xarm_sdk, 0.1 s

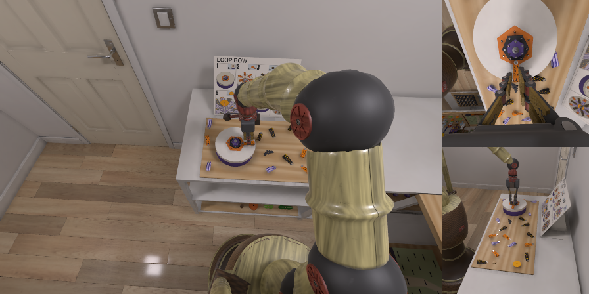R 525 257 113, 5 -14 -99, 96 29 1, 15. Base. Camera 40 217 849, 47 17 -86, 34 -94 0
arm.set_servo_cartesian([524.9, 257.4, 113.0, 179.5, 8.5, 106.8])
arm.set_gripper_position(95)
base.move(0.0, 0.0, 0.0)

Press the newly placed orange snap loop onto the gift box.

arm.set_servo_cartesian([524.3, 262.5, 116.3, 179.5, 18.6, 106.3])
arm.set_gripper_position(0)
base.move(-0.1, 0.0, 0.0)
